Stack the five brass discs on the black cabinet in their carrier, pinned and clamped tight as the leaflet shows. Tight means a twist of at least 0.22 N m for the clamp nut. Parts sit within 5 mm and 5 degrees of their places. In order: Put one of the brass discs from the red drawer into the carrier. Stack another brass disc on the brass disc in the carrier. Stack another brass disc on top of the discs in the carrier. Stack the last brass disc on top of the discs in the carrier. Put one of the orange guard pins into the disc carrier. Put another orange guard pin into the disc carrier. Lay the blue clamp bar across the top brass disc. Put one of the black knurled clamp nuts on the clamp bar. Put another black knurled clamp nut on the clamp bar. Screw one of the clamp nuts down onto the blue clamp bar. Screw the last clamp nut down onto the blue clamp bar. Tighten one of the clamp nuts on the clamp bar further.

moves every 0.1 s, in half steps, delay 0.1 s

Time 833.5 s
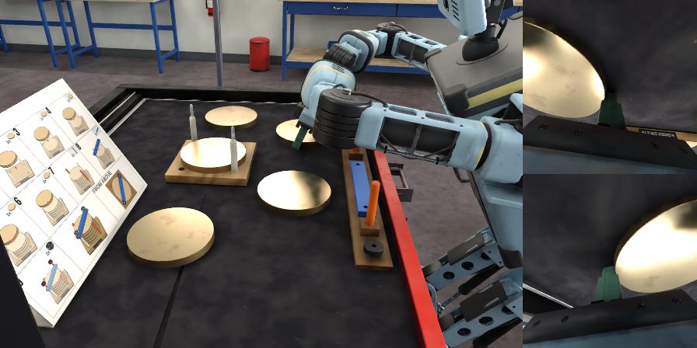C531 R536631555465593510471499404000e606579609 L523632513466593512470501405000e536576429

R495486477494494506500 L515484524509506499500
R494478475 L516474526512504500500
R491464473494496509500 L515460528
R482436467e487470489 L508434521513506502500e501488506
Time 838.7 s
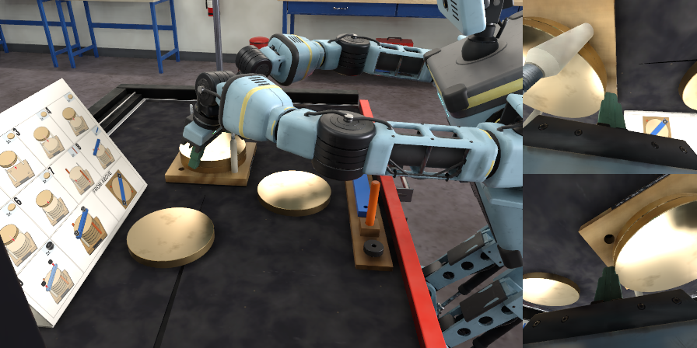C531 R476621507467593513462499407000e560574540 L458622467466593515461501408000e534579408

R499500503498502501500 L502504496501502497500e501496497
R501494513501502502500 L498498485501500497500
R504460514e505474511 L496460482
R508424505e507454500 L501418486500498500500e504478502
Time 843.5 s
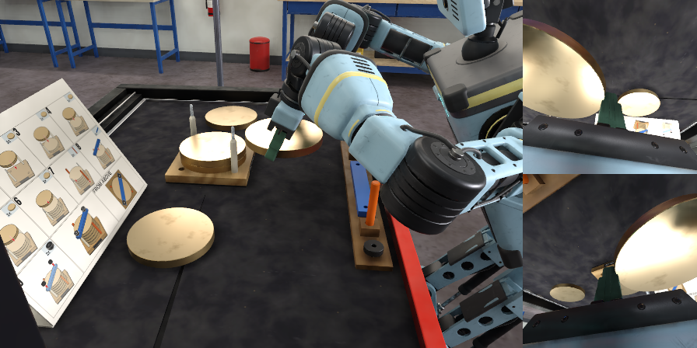C531 R516594478466593510470499405000e565555543 L500596436465593512469501405000e551568363

R428460528e502494503 L438452587511510503500e460472576
R424474530490498506500 L434466592
R426480529 L434472592511510503500
R427482526491496505500 L435474593511512503500
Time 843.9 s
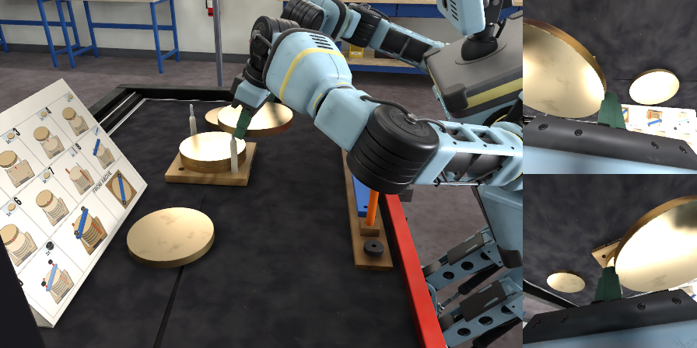C531 R499591490466594510468499405000e565556544 L483593449466593513467501406000e542565380

R426480524 L436474595511512503500
R426482524493496507500 L437472597
R432482518493496507500 L444474593512512504500
R441482510 L455476588513512502500
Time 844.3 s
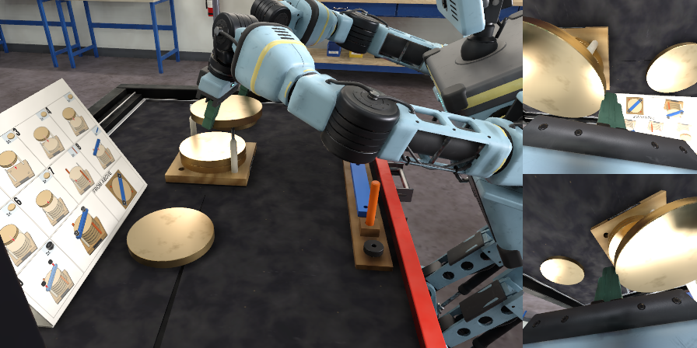C531 R482592502467594511466499406000e563560538 L465593462466593514465501406000e537565402

R461482493 L476474571
R479480480 L498472558
R493478469 L511472545
L518472541511510503500
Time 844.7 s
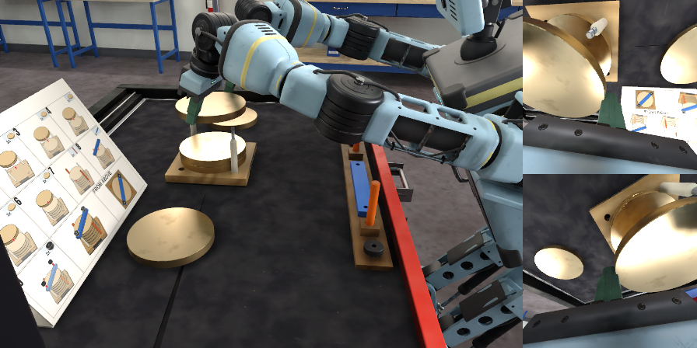C531 R476592507467594511466499406000e563561532 L458593467466593514464501407000e536564414

hold
hold
L522472540
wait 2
R502490461 L521482541
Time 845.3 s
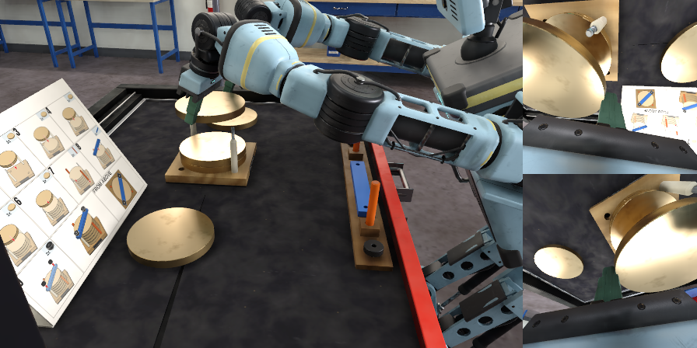C531 R476592507466594511466499406000e563561532 L458593467466593514464501407000e536564414

R502504461 L522496543e501498497
R500518462 L522510543
R499526461e498510513 L522518543
R501530460 L522522543
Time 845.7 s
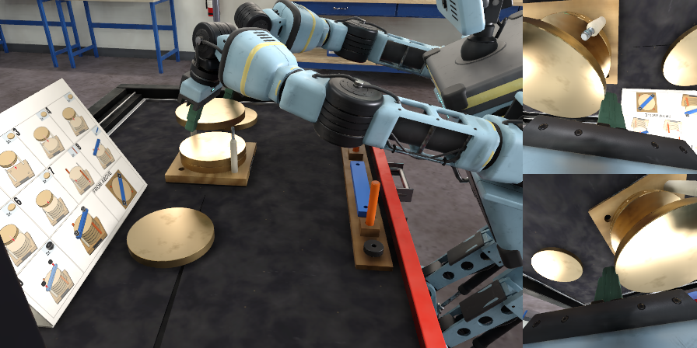C531 R475599507466593512466499406000e562564535 L458600467466593514464500407000e536567412

R503532458 L523524545
R503536458490492506500 L523528545514508501500
R503540458 L523534545
R503524458 L523518545
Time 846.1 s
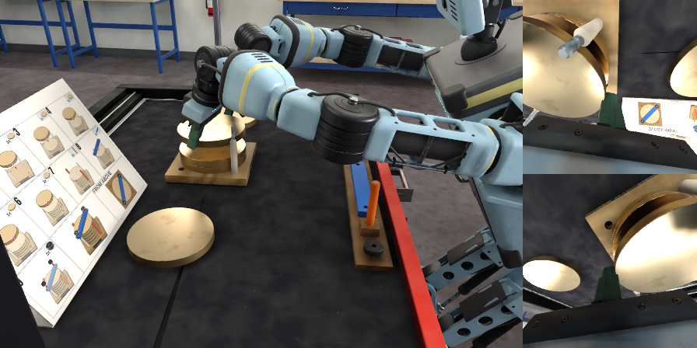C531 R475611507466593511466499406000e561570540 L458613467466593514464501407000e534574408

R501500460 L523494545
hold
hold
hold
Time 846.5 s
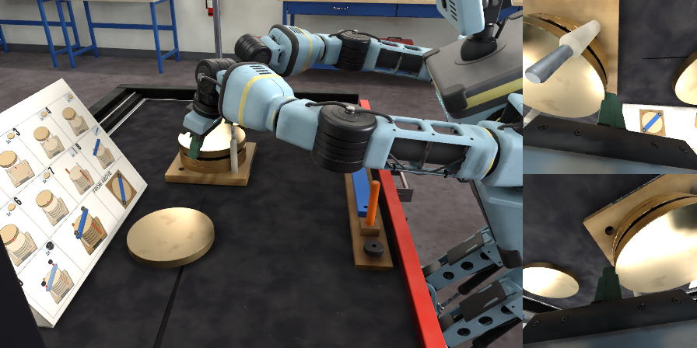C531 R475614507466594511466499406000e560571541 L458615467466593514464501407000e534576408

hold
R500484458 L520476544
R502490457 L520482544
R503494458 L522488543512508500500
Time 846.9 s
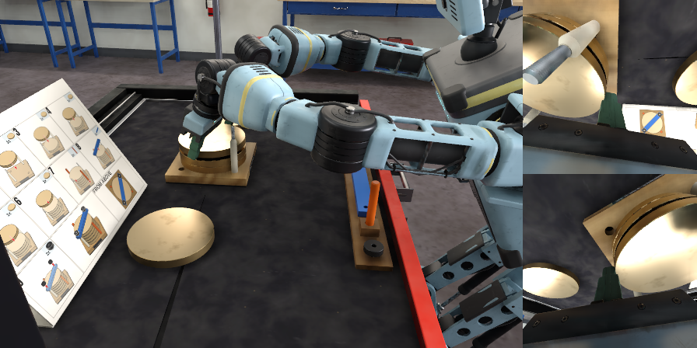C531 R475615507467594511466499406000e560572541 L458617467466593514464501407000e534576408

R501494460 L523490542511508498500
R500494462491494505500 L521488539
R501496467493494504500 L519494535508508498500
R500498477495496503500 L515498524506506499500
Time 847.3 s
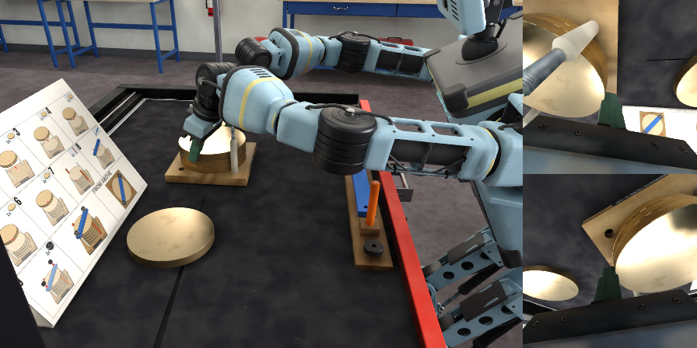C531 R476616507466594511465499406000e560573541 L458617467466593514464501407000e534577408

R498500489498498501500 L507500512503502498500e501498502
R500502500500500500500 L502500499503500498500e501494497
R500496512 L497494488501500497500
R500458516501500502500 L496456486
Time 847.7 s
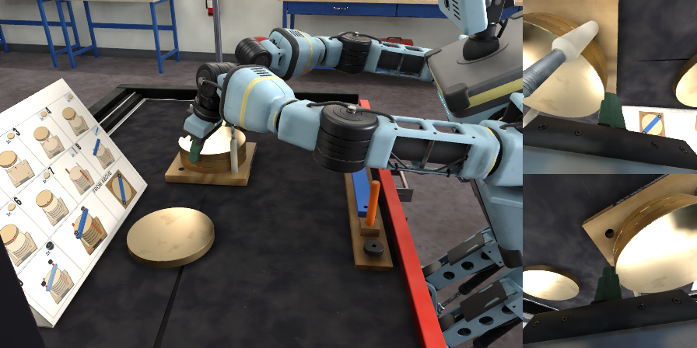C531 R476616508467594512465500406000e560573541 L458617466466593513465500406000e534576408

R499414517 L496412498503500501500
R494398525500498504500e512450493 L496394516503498505500
R487410548501496509500e511452510 L491404536502494508500
R474436577503492512500 L484432562503492512500
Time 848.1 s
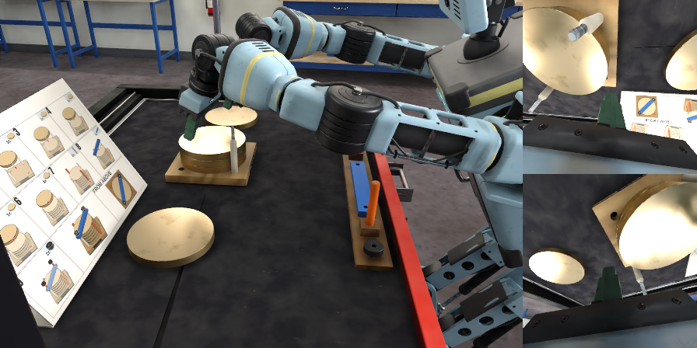C531 R474597514463592513466499406000e562563541 L456598469463592514467501406000e536566416

R470466589506490513500 L482464574504492514500
R478482560504494510500 L486480551505494511500
R493494519
R500498496501500502500
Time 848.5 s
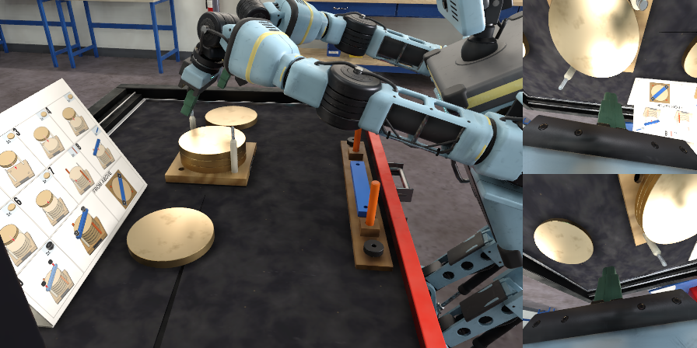C531 R470593527456589512471499404000e563562547 L454593479456589515470501404000e538565427

hold
L499500503
hold
hold
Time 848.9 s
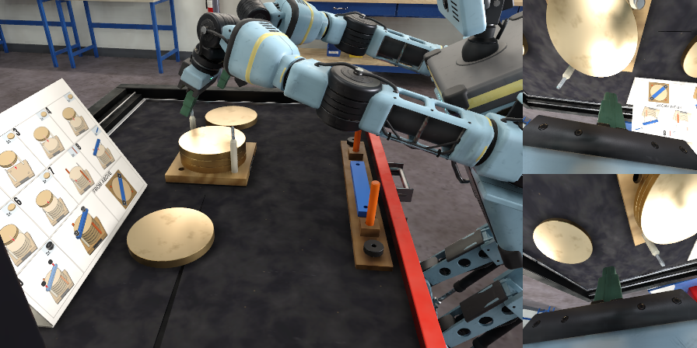C531 R470593527456589513471499404000e563562548 L454593479456589515470501404000e538565427

hold
B501497498
B502490494
B503483489
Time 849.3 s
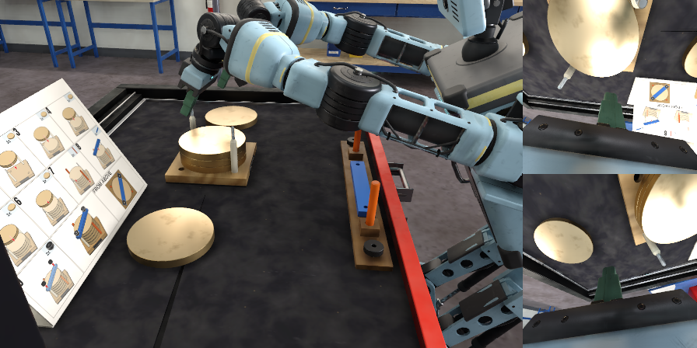C531 R470593529456589514470500405000e564562550 L453593481456588515470502405000e537565429

R500500507 B504477485
B505472482
B505468480
B505466479
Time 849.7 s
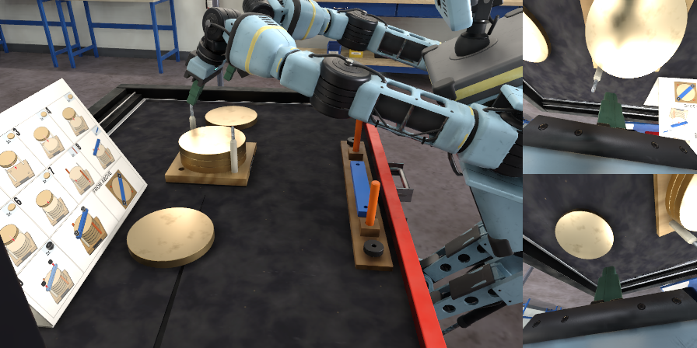C531 R474593550457589516465500406000e569562566 L455593504457589518465501406000e536565447

L501498502 B506466479
B506468479
B505470481
B504474483
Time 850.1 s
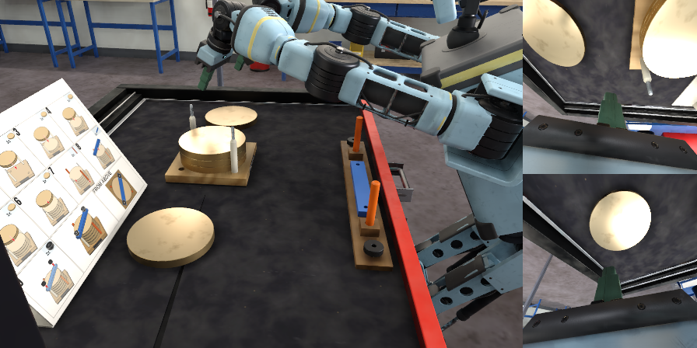C531 R480593576458589518459499409000e576562585 L458593531458589520459501409000e536565468

B503479487
B502486490
B502493495
L499500494500500500500
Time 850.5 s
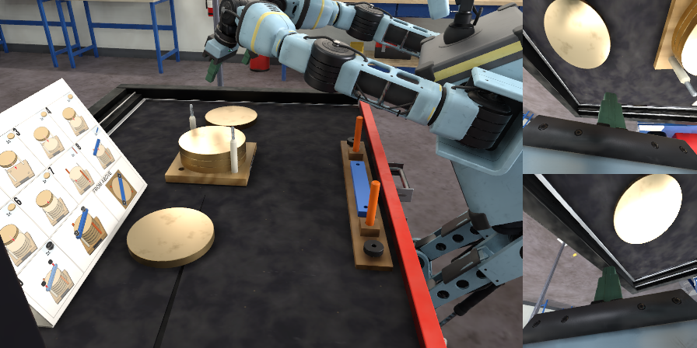C531 R484593588458589519456499410000e580562594 L461593544459589521456501410000e536565479

hold
hold
hold
hold
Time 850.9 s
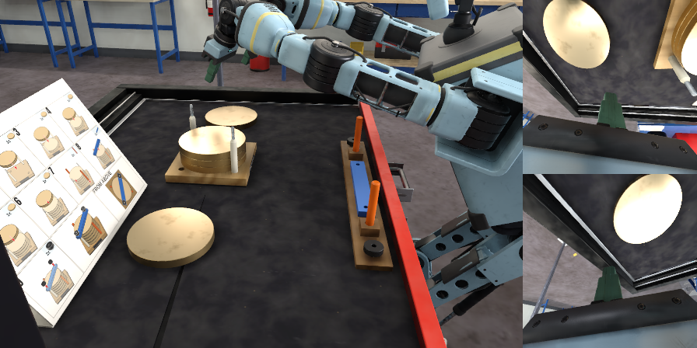C531 R484593587459589520457499410000e579562594 L460593543459589521456501410000e536565478

hold
hold
hold
R501542497 L501542497
R501584497 L501584497
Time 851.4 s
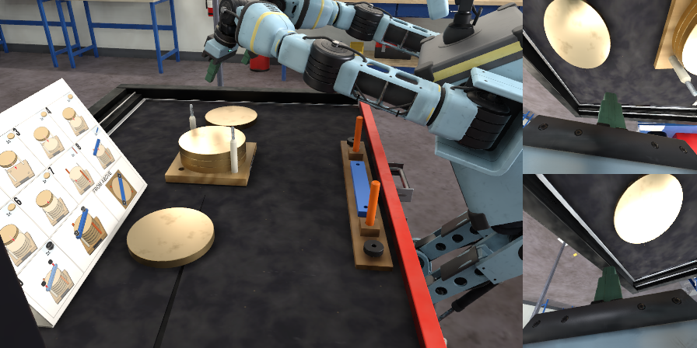C531 R484593587458589520456499410000e579564596 L460593543458588521456501410000e535566477

R500604496 L497602495
R500596496 L498594497
R503584498e503532520 L502582496
R503568498500498500500e500526512 L503568498e492530484
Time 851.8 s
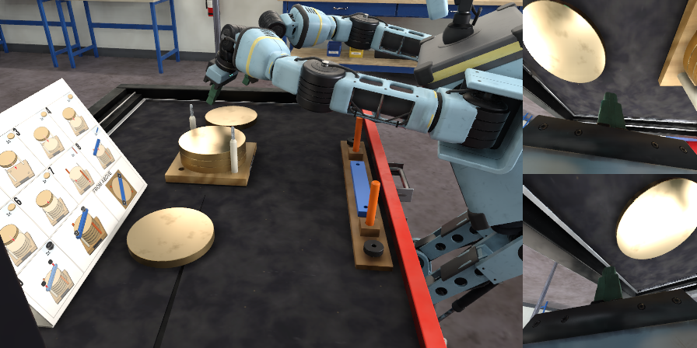C531 R484615586459589520456499410000e579573601 L460614542459589521456501410000e531578470

R502544499 L499546498e498516489
R500526500 L500526500
R501512502 L500512500
R500504500
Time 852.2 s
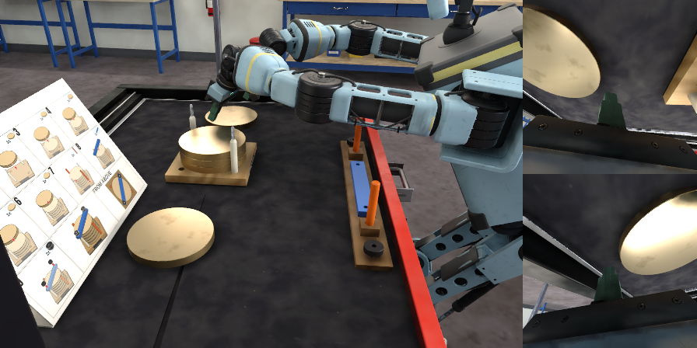C531 R484623586458589519457499410000e580577603 L461623542459589521456501410000e530580469

hold
hold
hold
R497516495500502500500 L505518504
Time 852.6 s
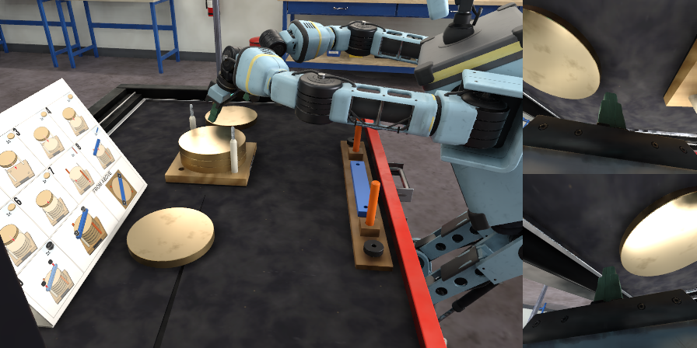C531 R484623586458589519457499410000e579577602 L461623542459589521456501410000e530580469

R492532491 L510538508
R492538491 L507544507
R494530494 L503532505
R496518490 L505518509
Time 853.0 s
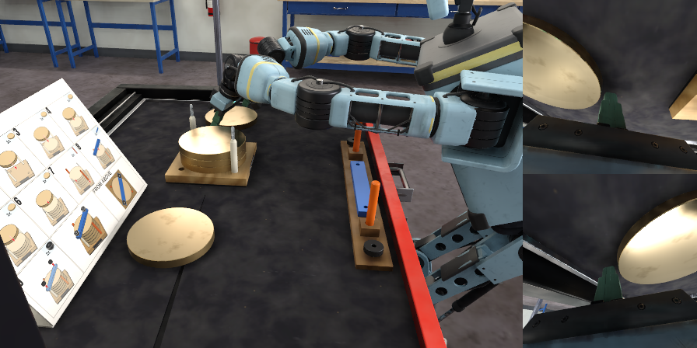C531 R482630585459589520456499410000e578581600 L462631543459589521456501410000e530584469

R496504486 L508504514
R495498477497496502500 L513496520502502499500
R495496468493494504500 L517494527505506497500
R495492461493492504500 L524492535508508498500
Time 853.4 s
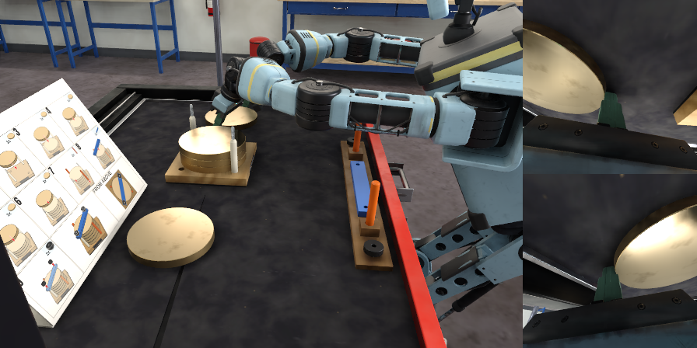C531 R482631583458589519456499410000e578581600 L463632545459589521456501410000e530585470

R493488455493492504500 L528488542509510499500
R491478451493492507500 L527476544511510498500
R491464451 L528462546512510500500
R491434451e499468487 L528432546
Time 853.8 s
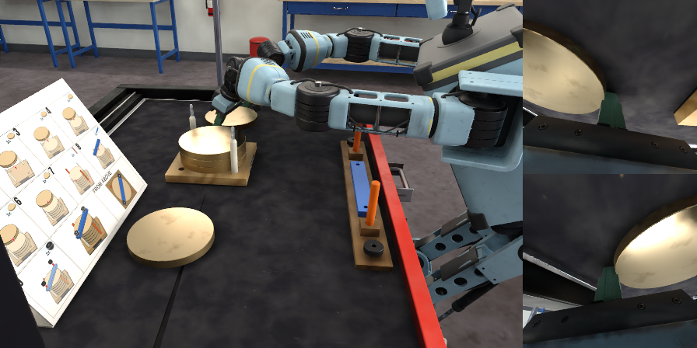C531 R482631583458589519456499410000e578581600 L462631545459589521456501410000e530585469

R496404451e504452488 L534400545
R503384451e505444490 L542380542
R506382452 L546378540e508442502
R504380453 L544376541
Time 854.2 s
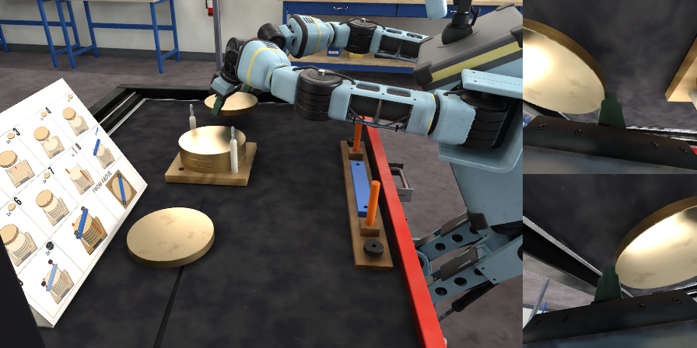C531 R484613583458589519456499410000e579571599 L464614544459589520457501410000e531575470

R506380452 L545376538
R516390450491490508500 L555386537512510500500
R524398448 L560394533
R517430452 L555426537
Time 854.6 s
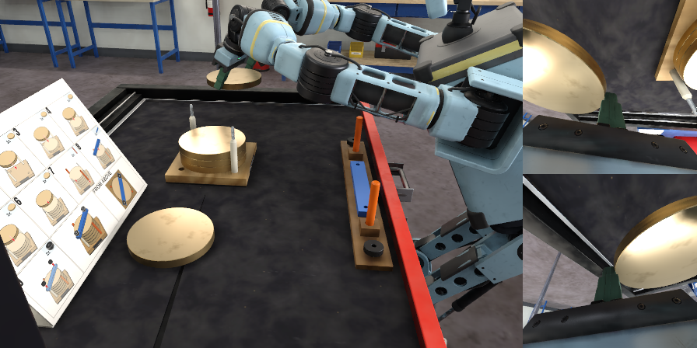C531 R488594582458589519457499410000e582562600 L468594543459589520457500410000e533566470

R502462454 L540458539
hold
hold
hold
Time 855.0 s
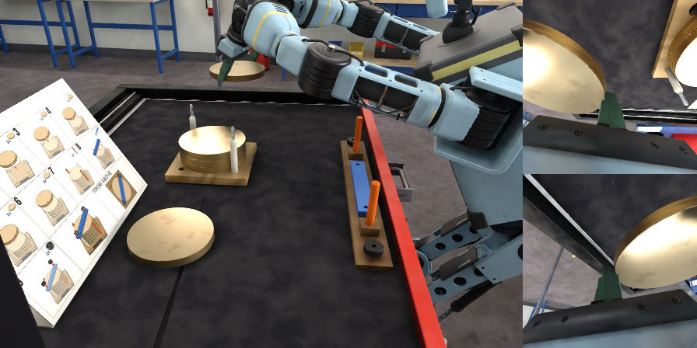C531 R488592582458589519457499410000e582561600 L469593543459589520458500409000e533565469

B499502502
B498508506
B496516512
B494524517
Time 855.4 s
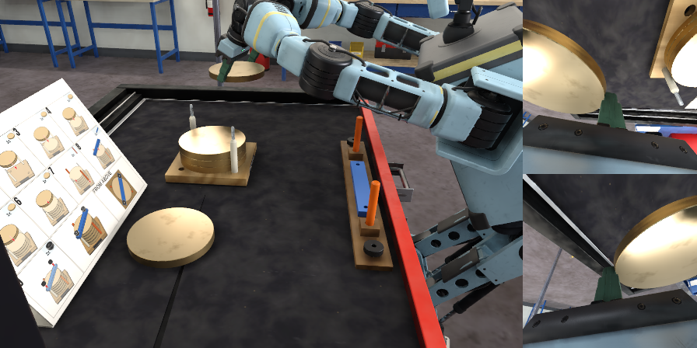C531 R487592577458589518459498409000e580561595 L469592537458589519459500409000e533565464

B493529521
B493530522
B493528520
B495522516
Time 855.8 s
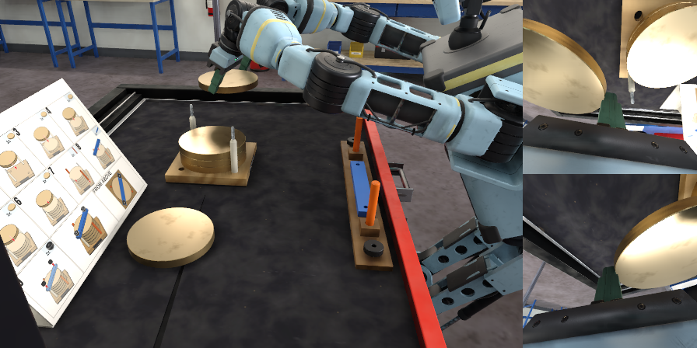C531 R481592551457589515465499406000e573561578 L465592511457589516465500406000e535565443

B496515511
B498507506
B500505504
B500510507
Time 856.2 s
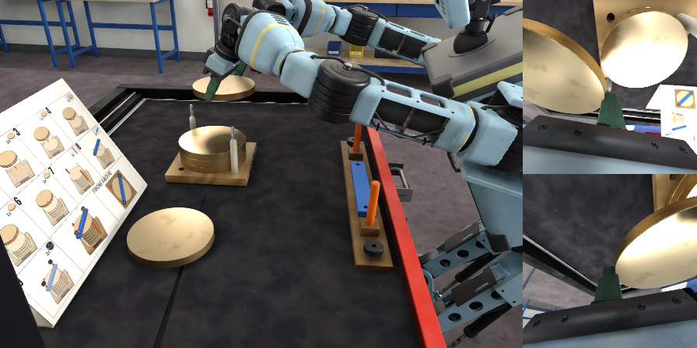C531 R480592543456589514467499406000e570561571 L464592502456589515467500405000e536565436

B498518513
B497525518
B497530521
B497530521
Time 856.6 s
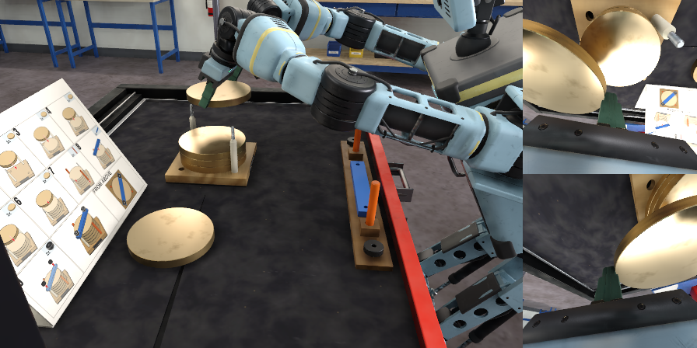C531 R475592525456589512472499404000e565561557 L462592484456589513472500404000e537565421

B497527519
B498522515
B499514510
B500506504
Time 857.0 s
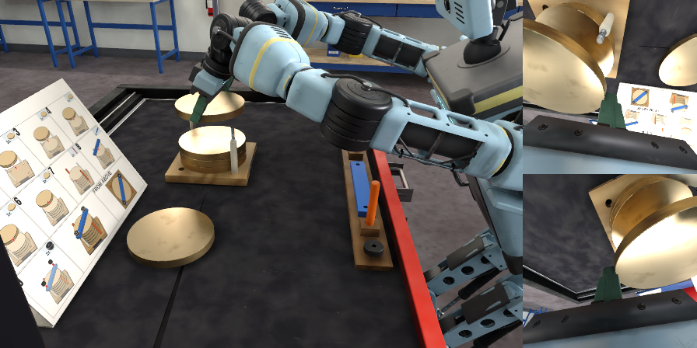C531 R472592506455589510476499403000e560561544 L461593464455589511477501403000e538565406

hold
hold
hold
hold
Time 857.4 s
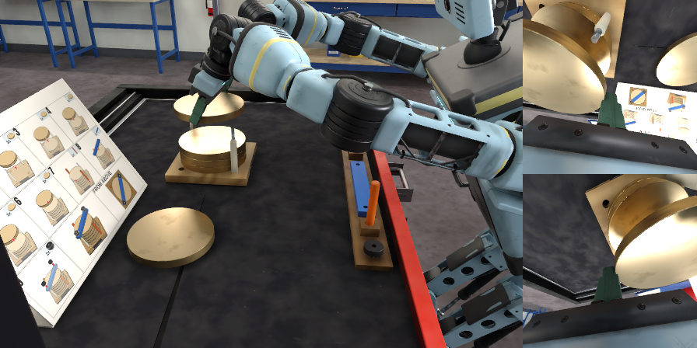C531 R472592508455589510476499403000e560561544 L461593466455589511476500403000e538565406

hold
hold
hold
hold
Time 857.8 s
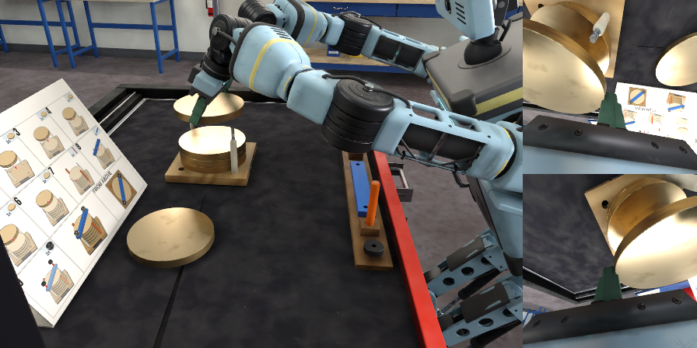C531 R472592507455589510476499403000e560561543 L461593465455589511477500403000e538565406

hold
hold
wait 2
R507490461 L525486548
R506504464493492507500 L524502551
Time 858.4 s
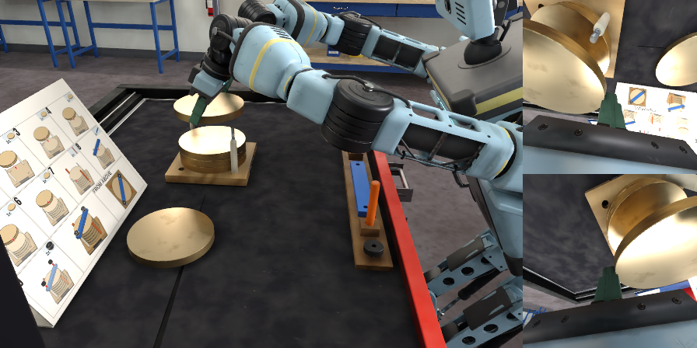C531 R472592507455589510476499403000e560561544 L461593465455589511477500403000e538565405

R503522463 L523520549
R501532460 L521528546
R503536456490492506500 L523532545513510502500
R504532457 L523528545
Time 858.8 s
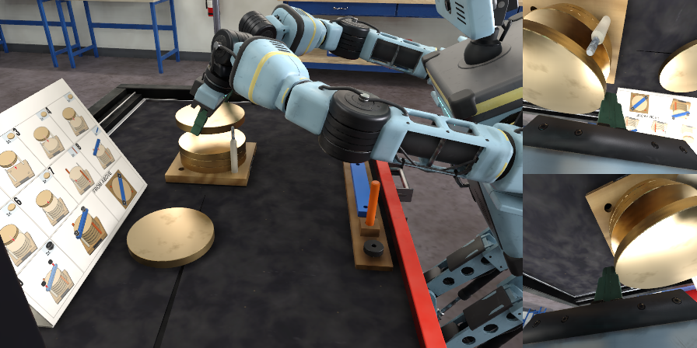C531 R472602508455589510476499403000e559567548 L461603466455589511476500403000e537571403

R504514457 L523512545
R504498457 L523496545
hold
hold
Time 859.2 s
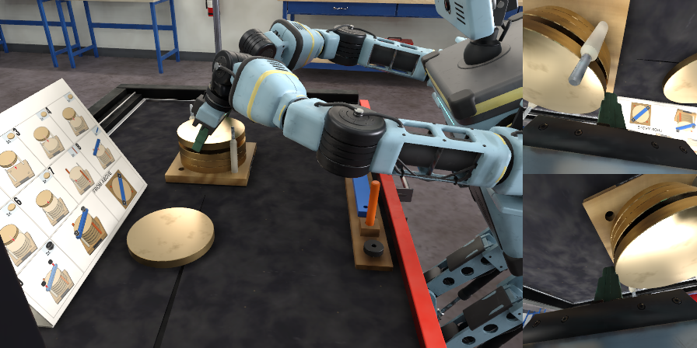C531 R472609508455589510476499403000e559570549 L461610466455589511477501403000e536575402

hold
R503480456 L524478544
R503486456 L523484542
R506492456 L522490543
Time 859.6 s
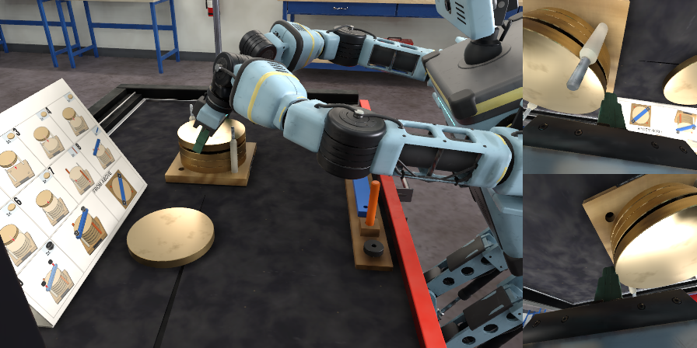C531 R472611508455589510476499403000e559571549 L461612466455589511477501403000e536575401

R504494457491492505500 L521490541510510501500
R505492462492492502500 L521490539509510499500
R502498466494494501500 L519496535508510498500
R502500476496496500500e500494493 L514500527506508499500
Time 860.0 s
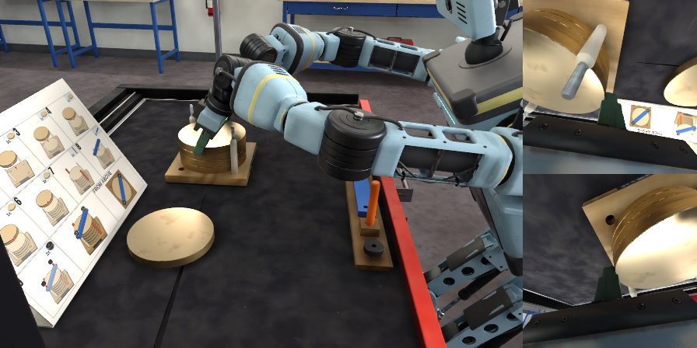C531 R472611508455589510476499403000e558571549 L461612466455589511477500403000e536576402

R501502486497498502500 L509502515504504500500
R501504497498498501500 L505504504502502499500
R501500506500500500500 L501498495e500494493
R502470511 L499470491501502497500e503478498
